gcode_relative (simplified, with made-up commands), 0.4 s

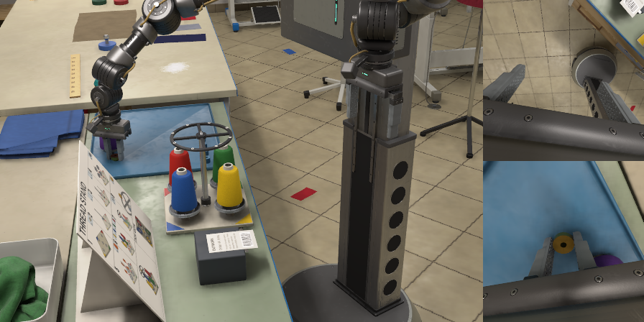R 595 -426 20, 0 0 -100, 65 -76 0, 30. L 367 478 412, 0 0 -100, 0 -100 0, 110. Base. Camera 1231 1393 984, -46 -76 -47, -85 53 -3

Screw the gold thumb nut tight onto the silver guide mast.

T1 G91 G1 X-0.7 Y2.3 Z10.7 A0.0 B0.1 C0.3 S1.2
